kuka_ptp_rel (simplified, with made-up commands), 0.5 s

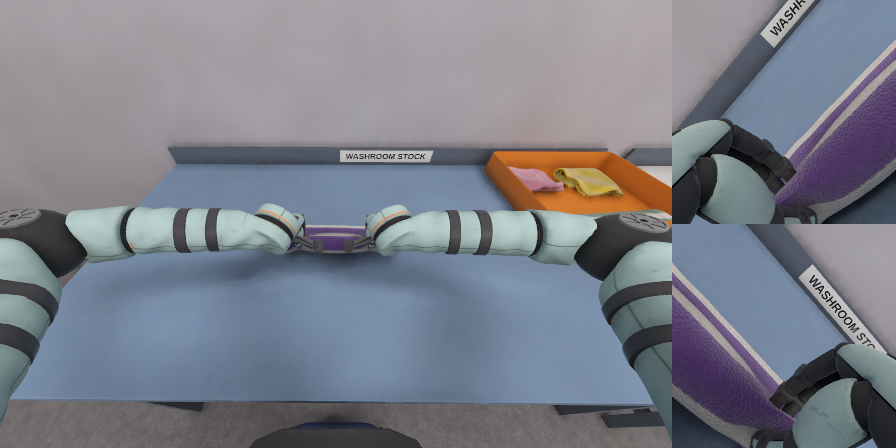R joints 85 49 -79 110 64 -91 117, 563 -89 843, 10 0 -99, 99 -2 10, 17, tips 14 23 105, 17 53 105, 4 54 105. L joints 87 51 -81 110 63 -86 114, 564 94 843, 10 0 -100, -99 2 -10, 18, tips 13 -23 105, 18 -53 105, 3 -53 106. Torso joints 178. Base. Head 0 34. Camera 192 0 1295, 69 0 -73, 0 -100 0

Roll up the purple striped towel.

R: PTP_REL {A1 3.82, A2 -2.83, A3 2.51, A4 -14.79, A5 20.44, A6 3.19, A7 -16.72}
R: GRIP(13.3)
L: PTP_REL {A1 4.16, A2 -3.34, A3 2.06, A4 -15.41, A5 22.11, A6 2.89, A7 -17.82}
L: GRIP(2.9)
